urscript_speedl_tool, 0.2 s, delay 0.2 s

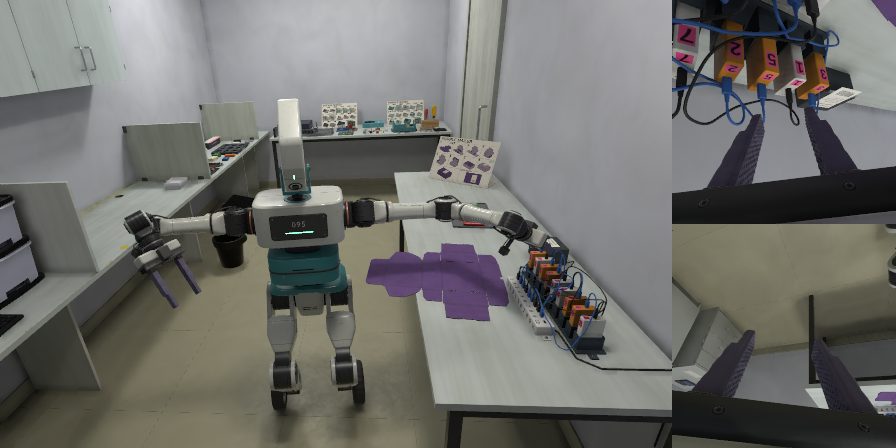R -482 647 985, 49 82 -31, 54 0 84, 70. L 686 677 1236, 67 60 44, -56 0 83, 50. Base. Camera 860, -2 40 91, 100 6 0

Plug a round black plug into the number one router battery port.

speedl(in_tool([0.000, 0.000, 0.000, 0.00, 0.00, 0.00]), a=5) # right
rq_move(116) # right
speedl(in_tool([0.000, -0.035, -0.049, 0.00, 0.00, 0.00]), a=5) # left
rq_move(155) # left
set_base([0.000, 0.000, 0.00])
